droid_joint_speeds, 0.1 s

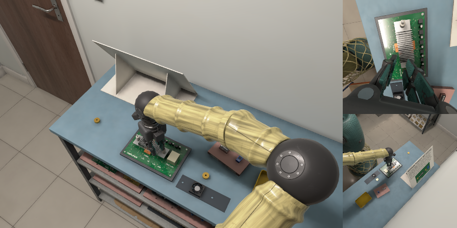R joints 137 31 46 115 -57 -64 13, 642 -106 102, -1 -1 -100, 73 -68 0, 26. Torso joints 522. Base. Camera 129 -306 997, 59 15 -79, 22 -98 -3

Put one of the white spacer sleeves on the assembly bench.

[-0.30, -0.30, 0.33, -0.38, -0.01, -0.15, -0.87, 0.77, -0.001, 0.000, 0.000, 0.00]
